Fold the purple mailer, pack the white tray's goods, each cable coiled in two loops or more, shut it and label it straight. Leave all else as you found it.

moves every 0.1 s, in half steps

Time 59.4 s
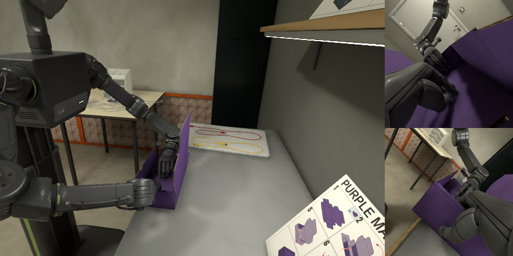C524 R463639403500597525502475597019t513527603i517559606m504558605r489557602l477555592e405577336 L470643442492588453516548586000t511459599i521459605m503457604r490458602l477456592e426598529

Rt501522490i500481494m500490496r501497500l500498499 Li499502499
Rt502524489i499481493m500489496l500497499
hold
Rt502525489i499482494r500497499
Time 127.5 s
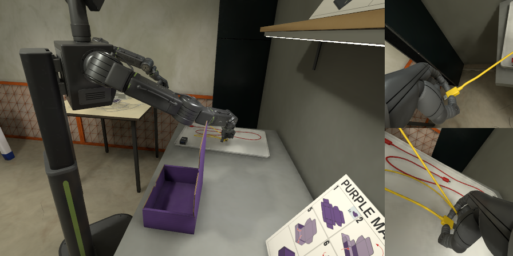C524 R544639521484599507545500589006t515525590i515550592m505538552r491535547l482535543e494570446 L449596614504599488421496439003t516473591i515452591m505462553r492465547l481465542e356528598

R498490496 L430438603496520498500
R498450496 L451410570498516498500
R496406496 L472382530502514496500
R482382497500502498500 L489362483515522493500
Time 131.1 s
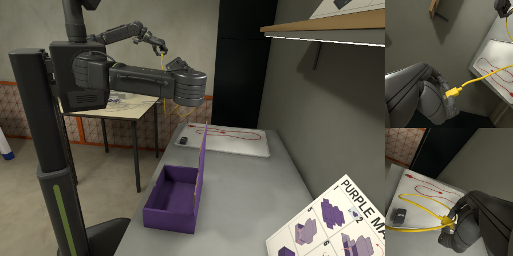C524 R497581495500600500569500573006t515525590i515550592m505538552r491535547l482535543e495540402 L458536579534590526408526531003t515473590i516452591m505462553r492464547l481465542e352523587

B477477432
B475475427
B475474424
B474474423
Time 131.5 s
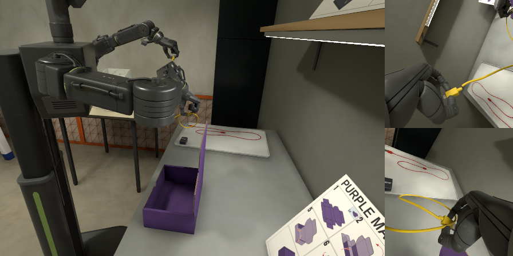C524 R496581454500600500583500556006t515525590i515550592m505538552r491535547l482535543e474540365 L477536545539590518417526550003t515473590i516452591m505462553r492464547l481465542e375524576

B474474425
B475475428
B478477433
B480479439
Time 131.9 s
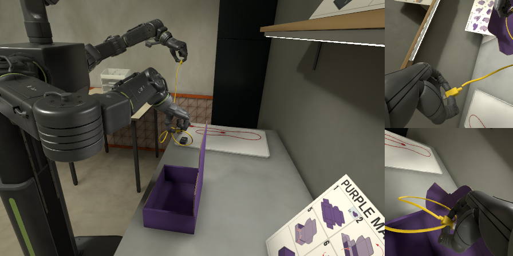C524 R487581414500600500593500537006t515525590i515550592m505538552r491535547l482535543e446540332 L488535506542590509430525567003t515473590i516452591m505462553r492464547l481465542e396524560

B483482447
B486486457
B490489469
B493493481
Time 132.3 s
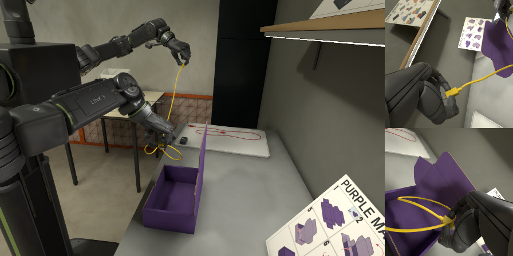C524 R477581391500600500597500524006t515525590i515550592m505538552r491535547l482535543e425540315 L491535483543590504440525576003t515473590i516452591m505462553r492464547l481465542e407523548

B497497492
hold
hold
hold
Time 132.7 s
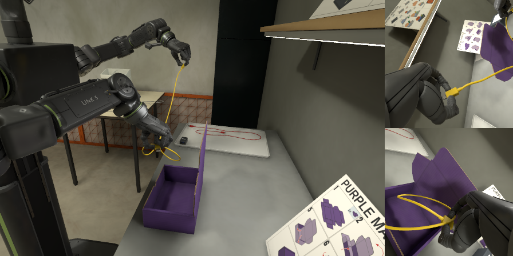C524 R476581389500600500597500522006t515525590i515550592m505538552r491535547l482535543e423540314 L492536481543590503441526577003t515473590i516452591m505462553r492464547l481465542e408523547

hold
hold
hold
hold
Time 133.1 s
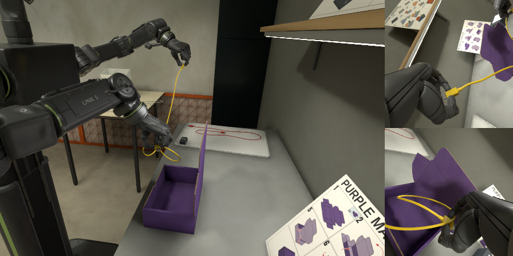C524 R476581389500600500597500522006t515525590i515550592m505538552r491535547l482535543e423540314 L491535481543590503441526577003t515473590i516452591m505462553r492464547l481465542e408524547

hold
hold
hold
hold
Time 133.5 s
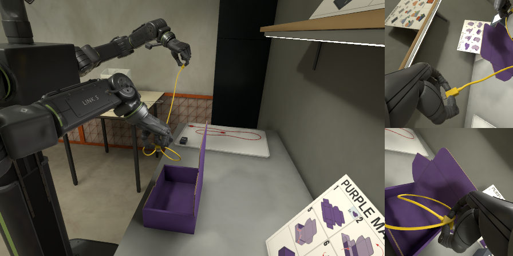C524 R476581389500600500597500522006t515525590i515550592m505538552r491535547l482535543e423540314 L491536481543590503441526577003t515473590i516452591m505462553r492464547l481465542e408524547

Lt502495498
hold
hold
hold
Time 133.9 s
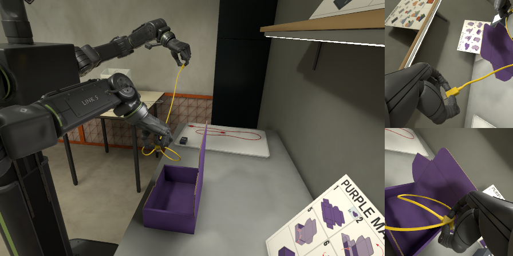C524 R476581389500600500597500522006t515525590i515550592m505538552r491535547l482535543e423540314 L491536481543590503441526577003t516473590i516452591m505462553r492464547l481465542e408524547

hold
hold
hold
R504530498500506500500e507498509 L493496483504506494500
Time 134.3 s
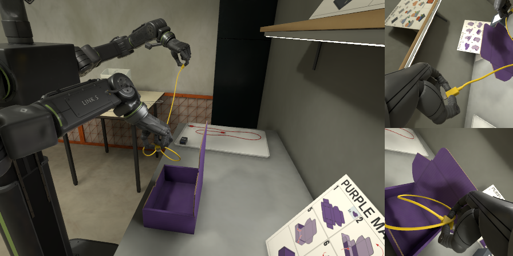C524 R476581389500600500597500522006t515525590i515550592m505538552r491535547l482535543e423540314 L491536481543590503441526577003t516473590i516452591m505462553r492464547l481465542e408524547

R512560499500514500500e511508511 L490494467507512488500
R520584498500520500500e517524519 L487492455511516485500
R522594498500522500500 L486492451511518485500
R522596498500522498500 L486492451511518483500
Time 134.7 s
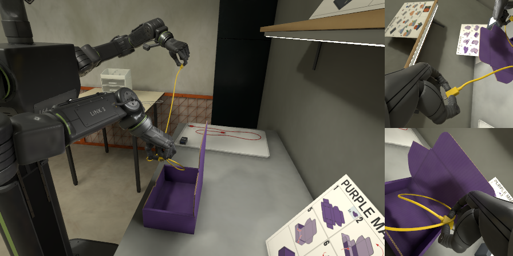C524 R479592389500600499599501514006t515525590i515550592m505538552r491535547l482535543e425542316 L490535475549587504448525582003t516473590i516452591m505462553r492464547l481465542e409522546

R522598498500522498500 L484492449511518483500
R522598498500522498500 L484492451511518483500
R522598498500522498500 L484494451511518483500
R518596501500518500500e510548529 L484498453513518483500
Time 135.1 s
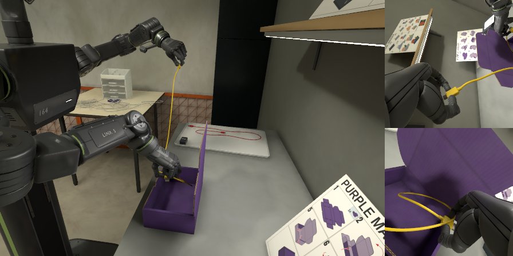C524 R483608389500600500600500501006t515525590i515550592m505538552r491535547l482535543e427551320 L489533468557582504459524588003t516473590i516452591m505462553r492464547l481465542e412520545

R514592505500512500500e510546531 L484500451513518483500
R509590509500508498500e508544531 L484504453513516483500
R507588511 L483506455511516483500
R507584511 L483506457511514483500
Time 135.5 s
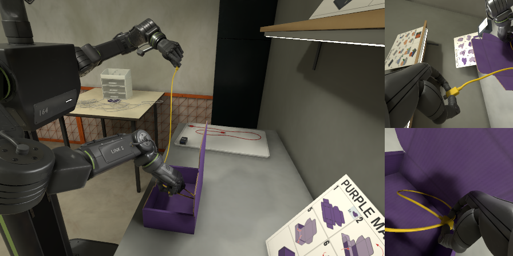C524 R486622390500600500600500496006t515525590i515550592m505538552r491535547l482535543e429559325 L487534460565576504470521593003t516473590i516452591m505462553r492464547l481465542e414519543

R507578509 L483506459509514483500
R508574507 L483508461509512485500t500495498
R506568502 L485508463509512485500
R508564503500496500500 L487510463507510484500
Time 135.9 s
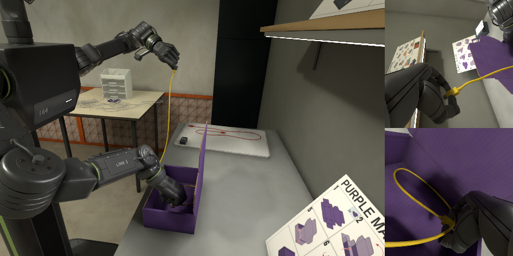C524 R487635392500600500600500495006t515525590i515550592m505538552r491535547l482535543e428565330 L485535454572569503478518596003t516473590i516452591m505462553r492464547l481465542e417517542

R508556501500490500500 L491514463507510484500
R508540501500470500500 L495518463507512484500
R508524499502452500500 L499522464507512484500e523494486
R508512499502436500500 L501526464505514484500
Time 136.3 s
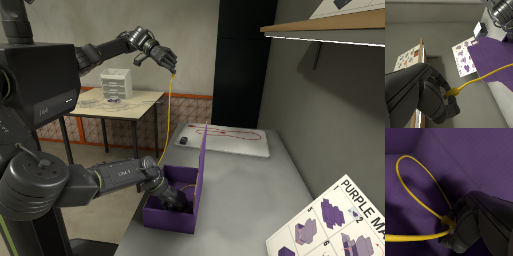C524 R489643392499600499600501508006t515525590i515550592m505538552r491535547l482535543e428568331 L484538449578563501485516598003t516473590i516452591m505462553r492464547l481465542e420517540

R508506499502428500500 L503530464505514484500
R508504501500424500500 L505532464505514484500
R508502501502424498500e532440506 L507532464507514484500
R508502503502428498500 L511534467505514486500
